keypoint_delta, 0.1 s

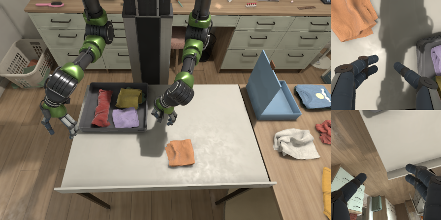R -400 706 348, 2 91 -42, 98 -9 -16, 77, tips 0 -48 145, 12 46 146, -12 46 146. L 21 772 455, 6 100 -2, -95 6 30, 30, tips 0 24 146, 12 -23 146, -12 -23 146. Base. Camera 868, 3 83 55, 100 -3 0

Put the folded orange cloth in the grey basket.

R500500500495500501504500500t500500500i500500500m500500500 L540504463494499496497502510t500500500i500500500m500500500 B500500500
